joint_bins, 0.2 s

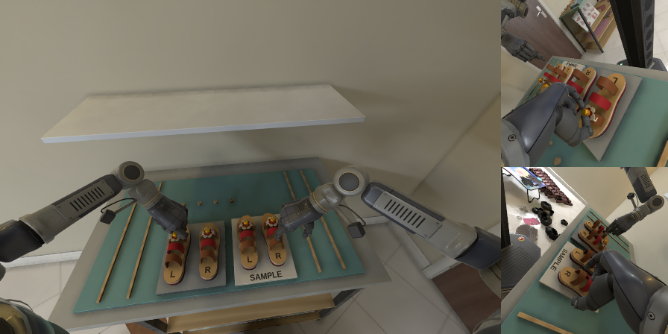R joints 51 71 -90 99 101 -71 -56, 400 -100 139, 0 0 -100, -17 99 0, 43, tips 15 7 125, 15 87 125, 7 43 74, -10 40 66, -22 39 59. L joints 63 74 -98 81 112 -82 -96, 414 256 87, 0 1 -100, 35 94 1, 7, tips 18 -31 106, 18 -63 108, 7 -43 67, -9 -40 59, -22 -40 54. Torso joints 602. Base. Camera 117 5 669, 73 4 -68, 5 -100 0

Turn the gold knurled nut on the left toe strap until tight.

128 128 128 128 128 128 128 113 128 128 128 128 128 128 128 128 128 128 128 128 128 128 128 161 125 121 160 112 176 199 18 128 128 128 128 128 128 128 128 132 128 128 129 128 128 130 128 128 128 128
